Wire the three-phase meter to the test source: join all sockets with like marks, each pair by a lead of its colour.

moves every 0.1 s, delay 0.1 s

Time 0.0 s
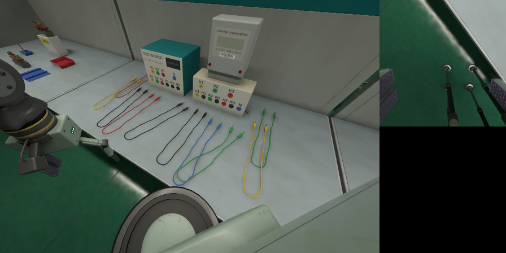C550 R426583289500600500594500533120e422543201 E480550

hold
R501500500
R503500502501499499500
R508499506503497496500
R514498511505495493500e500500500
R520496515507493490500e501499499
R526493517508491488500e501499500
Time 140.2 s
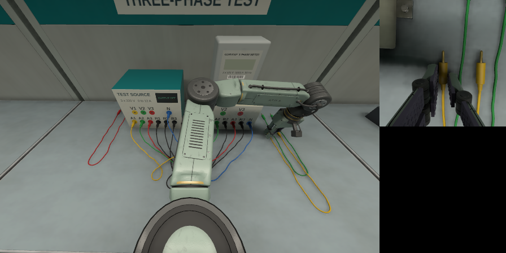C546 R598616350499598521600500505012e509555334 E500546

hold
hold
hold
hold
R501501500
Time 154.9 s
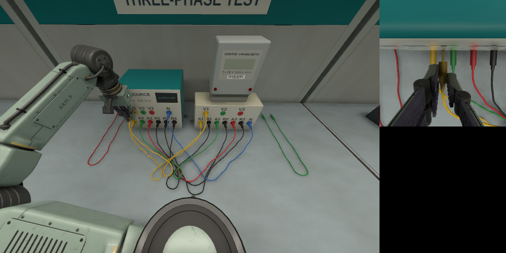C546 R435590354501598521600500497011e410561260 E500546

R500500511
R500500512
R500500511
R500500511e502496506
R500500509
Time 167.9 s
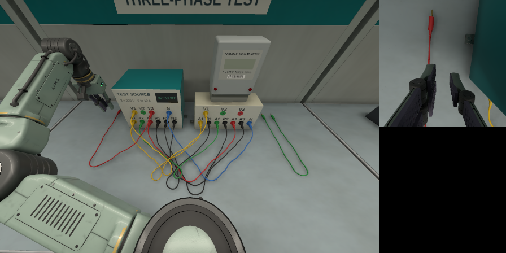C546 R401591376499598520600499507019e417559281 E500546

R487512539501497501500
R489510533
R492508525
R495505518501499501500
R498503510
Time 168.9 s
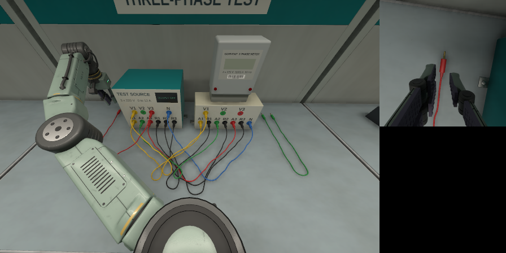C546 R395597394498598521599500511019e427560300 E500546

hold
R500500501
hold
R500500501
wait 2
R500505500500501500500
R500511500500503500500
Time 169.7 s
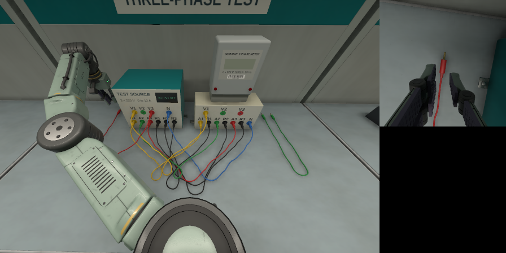C546 R394597394498598521599500511019e428560300 E500546

R499520499500506500500
R499526499500508500500
R500528499500508500500
R500525500500507500500e495511494
R500522499
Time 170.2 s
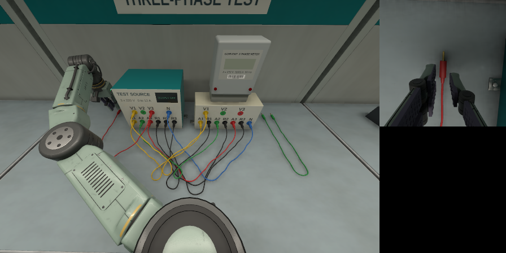C546 R394610394500598521600500498019e425568298 E500546

R499518499
R500514500
R500509500
R500505500
hold
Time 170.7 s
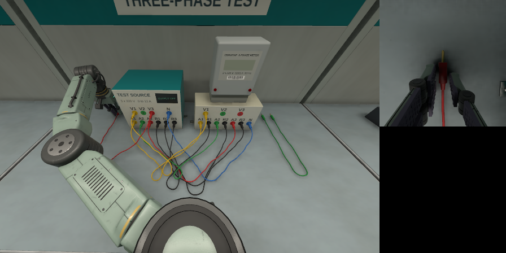C546 R394617394501598521600500497019e423571297 E500546

R500501500500500500481
hold
hold
hold
hold
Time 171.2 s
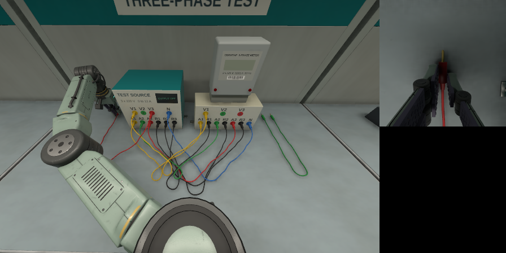C546 R394617394500598521600500497012e423572297 E500546

hold
R501500500
R501494499
R500486496
R500474491
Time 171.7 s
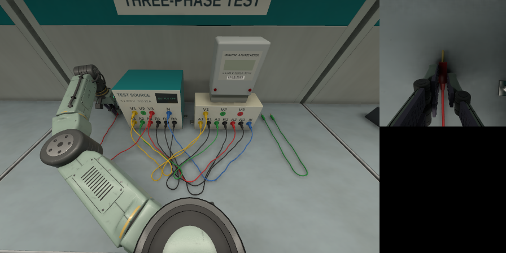C546 R394616393501598521600500497011e423571296 E500546

R501466486
R505464475e488482476
R510465465e484483461
R513470455
R516475452
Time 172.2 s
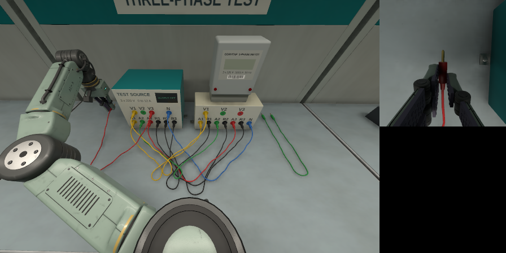C546 R397598381500598522600501497011e418563286 E500546

R516479452
R517481452e489494456
R521481453e492493457
R527482456e495493461
R536486464e498494469
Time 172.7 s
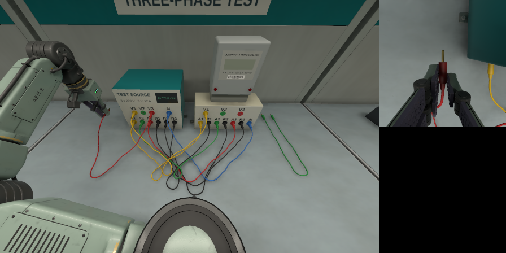C546 R406587356500598522600501497011e411560261 E500546

R544490474e500494480
R551494484e501494491
R555497492e501495500
R557500497e502494508
R557501499e503492512
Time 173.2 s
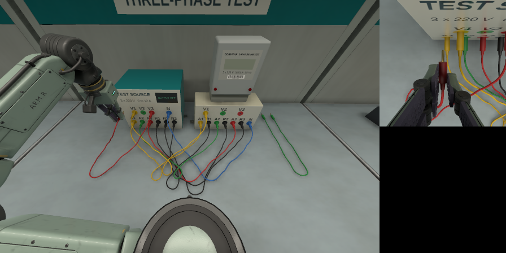C546 R431583346500598521600501497011e411557251 E500546

R556500500e504490516
R557500499e505489519
R557500499e506488521
R556500499e507488523
R556500499e509486526
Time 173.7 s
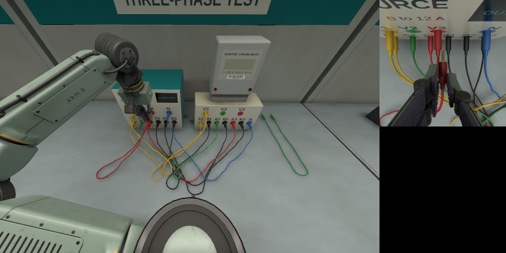C546 R460583345500598521600501497011e413552259 E500546

R555501499e511485527
R556500499e515482530
R555500499e517483532
R556500500e518491540
R556501499e520497545
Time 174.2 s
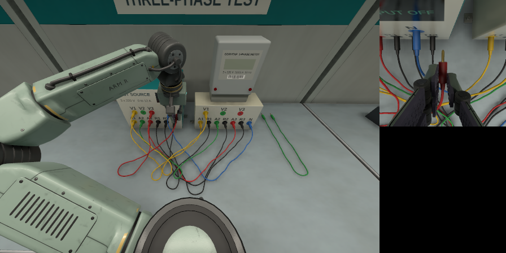C546 R489583344500598521600501497011e420543274 E500546

R556501499e524496544
R556500499e528500548
R555500499e531499545
R555501500e535501545
R554502499e539502543
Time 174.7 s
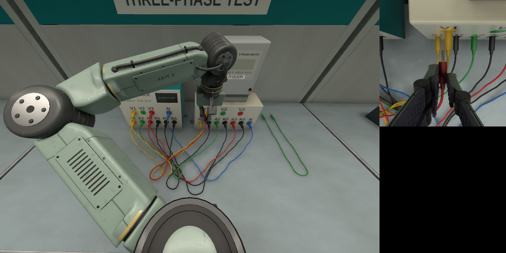C546 R518583344500598521600500497011e433541297 E500546

R554502499
R555502500
R554502500e546502534
R549503500e544507531
R542505502e537504522
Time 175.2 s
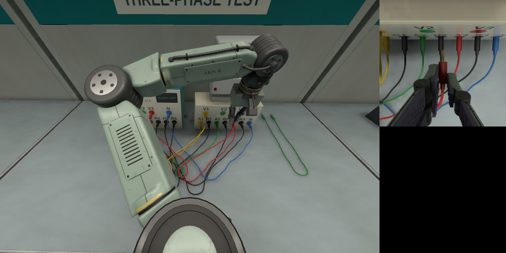C546 R546584343500598520600501497011e456540317 E500546

R529509506
R518513511
R507513512
R502510509
R500504504
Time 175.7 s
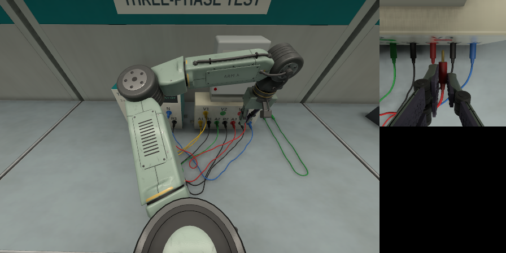C546 R557590347500598521600500497011e469543324 E500546

hold
hold
hold
R500500503
R500499506
R500499507
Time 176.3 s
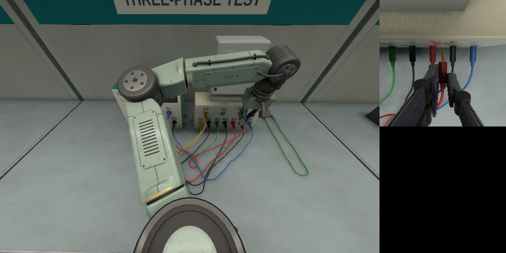C546 R557590349500598521600500497011e468544325 E500546

R500500507
R500500508
R500500510
R500500511
R500500513
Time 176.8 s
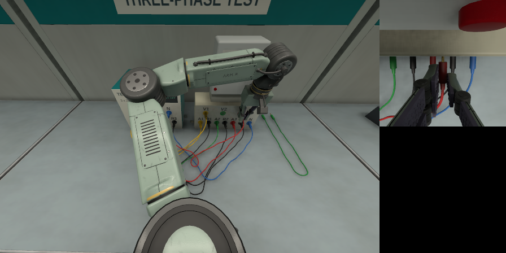C546 R558590353500598520600500497011e469544326 E500546

R500500512
R500500514
R500501512
hold
R500501504e498495497
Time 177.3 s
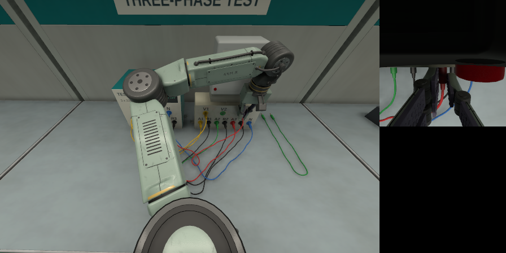C546 R558590355500598518600501497011e470546327 E500546

R500501500
R499500499
hold
R499500500
hold
R499500500500500500510
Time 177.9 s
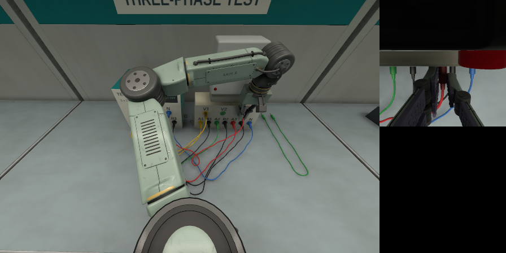C546 R558590354501598521600500497011e469544326 E500546

R499500500500500500508
hold
hold
R501499499
R501493497
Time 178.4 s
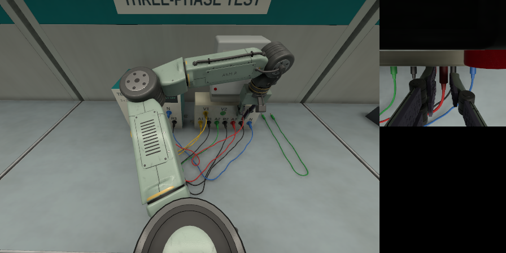C546 R557590354501598521600500497019e469544325 E500546

R502487495
R507483492
R515483491
R529489492
R541495494500501500500e539492507
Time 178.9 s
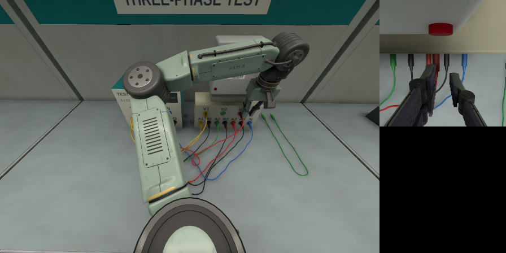C546 R564583351501598521600500497019e476541326 E500546

R547500494e544493507
R544501495e541497506
R538500496501501500500e536499504
R529500498e527500502
R521502502500501499500e519501501
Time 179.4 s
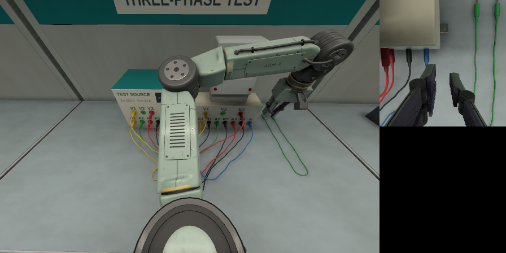C546 R583583348500598521600501495019e493539328 E500546

R516504508
R516508518
R518512528500501500500
R519516538
R521519543501502500500e526515504
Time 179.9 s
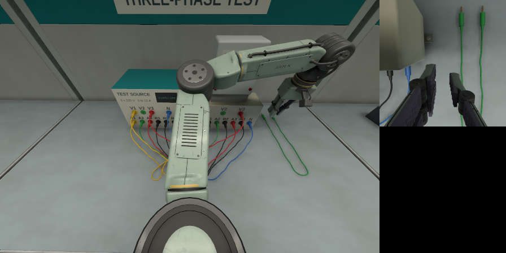C546 R594588359501598520600501494019e506543330 E500546

R520519543e527514502
R518517540501501499500e527514501
R515515535
R512512528501501499500
R509508520
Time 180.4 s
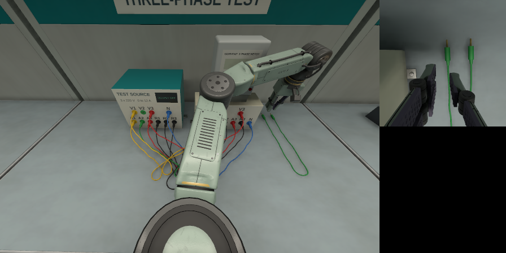C546 R602596377501598520600500492019e518549330 E500546

R506505513
R503502507
hold
hold
hold
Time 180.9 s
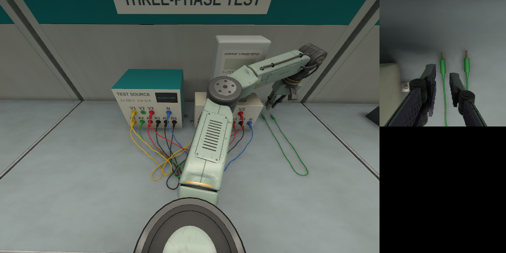C546 R605598382502598521600500492019e523552330 E500546

R500505500
R500511499500499500500
R500520499500498500500
R500526499500497500500e498509504
R500527499500497500500e499509504
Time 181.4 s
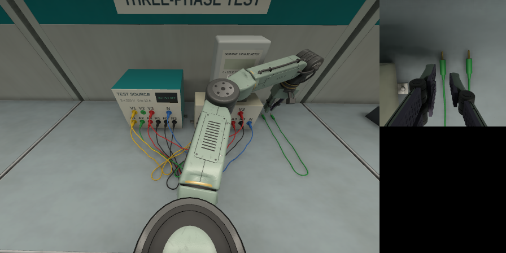C546 R605603381501598521600500494019e522554331 E500546

R500525499500497500500e499509503
R500522499
R500518500
R500513501
R500510500
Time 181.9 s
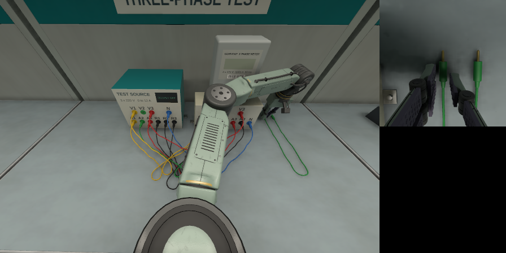C546 R605615381501598521600500497019e521559332 E500546

R500505500
hold
R500502499500500500481
hold
hold
hold
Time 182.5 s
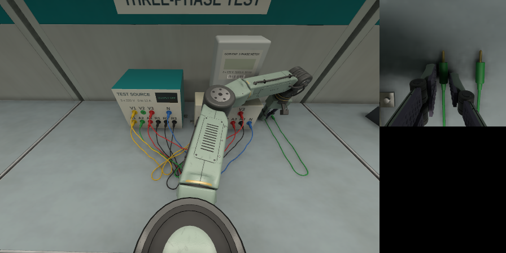C546 R604616381500598521600500497016e521560333 E500546

hold
hold
hold
hold
hold
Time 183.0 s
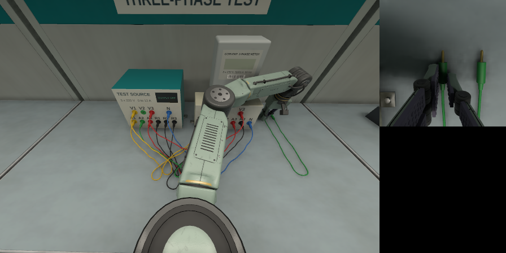C546 R604616381500598521600500497011e521560333 E500546

R502495498
R501487496
R499474492
R497465486e496479497
R493462476e487474496
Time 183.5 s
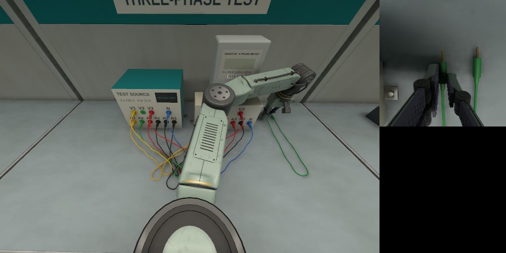C546 R604611379501598521600500497011e520558332 E500546

R488464467
R483468459
R480473455
R478476455e474481496
R476477455e473480494
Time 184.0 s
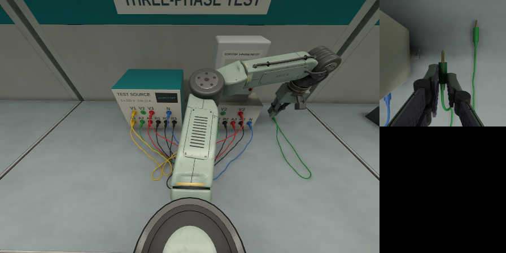C546 R598594362501598522600499497011e509547331 E500546

R469480460e468483494
R461484467e462487494
R452489477e454492493
R447494486e450497492
R445499495e449503491
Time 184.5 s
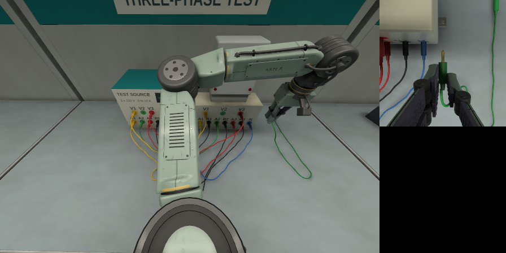C546 R580584344501597522600499497011e490538328 E500546

R444502500e449506489
R443503502e449510487
R445502502499500501500e451510484
R450503502e456510483
R457504504
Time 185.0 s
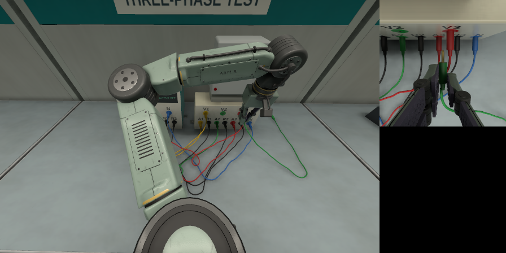C546 R551584343501598522600499497011e463542322 E500546

R469509509
R481513512
R492513512
R498510509
hold
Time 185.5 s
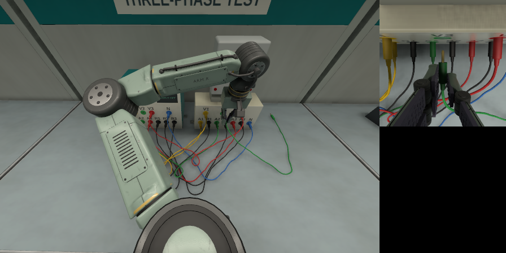C546 R537589347501598521600500497011e450548317 E500546

hold
hold
R500500504
R501500507
R501500508
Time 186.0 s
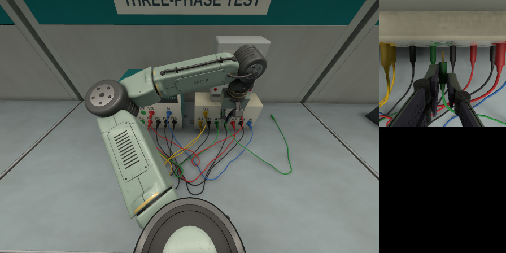C546 R537590349501598521600500497011e450549318 E500546

R500500508
R500500509
R500500510
R500500510
R500500512
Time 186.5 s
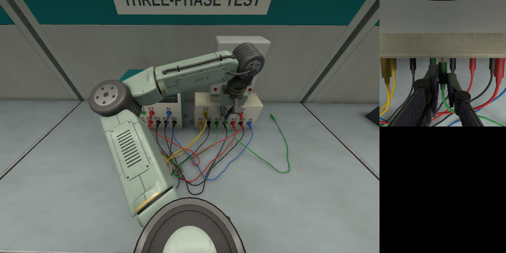C546 R538590353500598520600500497011e452549319 E500546

R501500512e504497501
R501500513
hold
hold
R500500504
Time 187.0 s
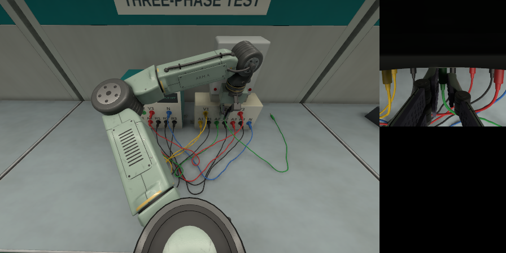C546 R538590356500598518600501496011e453549320 E500546

R500500500
hold
R500500500
hold
hold
R500500500500499500510
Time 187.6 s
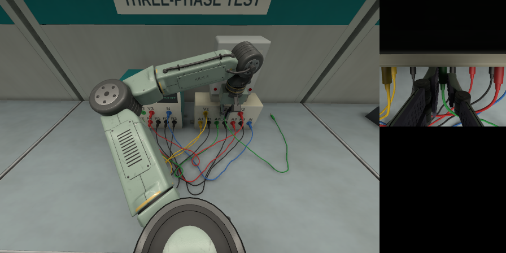C546 R538590355501598521600500497011e452549319 E500546

R500500500500500500508
hold
hold
R500497499
R500491496
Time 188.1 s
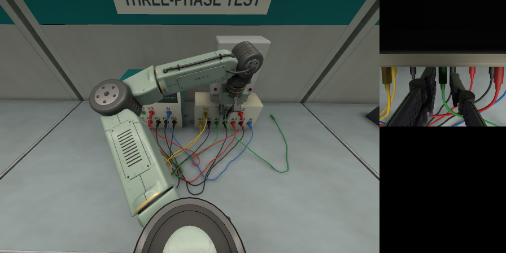C546 R538590355501598521600500497019e452549319 E500546

R504485494
R509481492
R520485492
R533493494e528487510
R545498495
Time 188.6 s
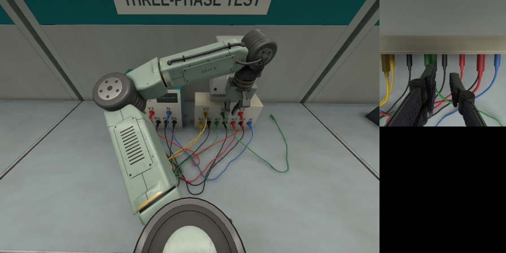C546 R543583352501598521600500497019e456545320 E500546

R552500496500501500500
R555500496
R555500496e550493512
R552500496501501499500e547493508
R546500496e542496506
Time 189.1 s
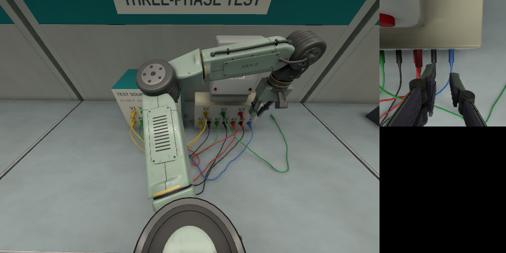C546 R570583349500598520600501496019e480541327 E500546

R539500497e537499504
R532501499500501500500e530500502
R528503505e527502502
R527505514e526506503
R529510524501501499500e529509503
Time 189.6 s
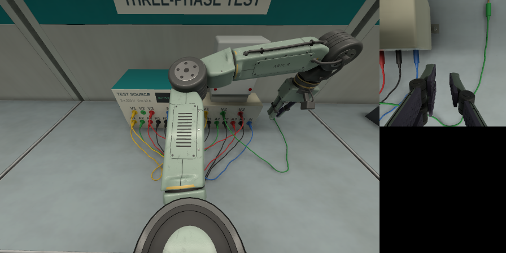C546 R589584350500598520600501494019e499540329 E500546

R532514532e533512502
R534516537e538515501
R534517540500501499500e541515499
R532517539
R529515537501501499500
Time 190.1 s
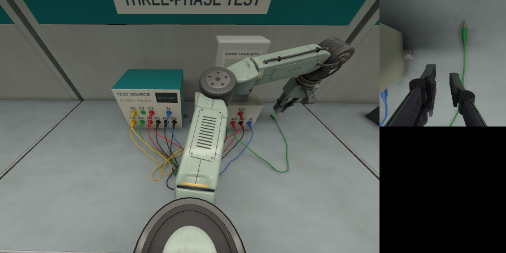C546 R606591367501598520600501493019e518546329 E500546

R526513531
R522511527
R516509520501501500500
R510505513
R506502508
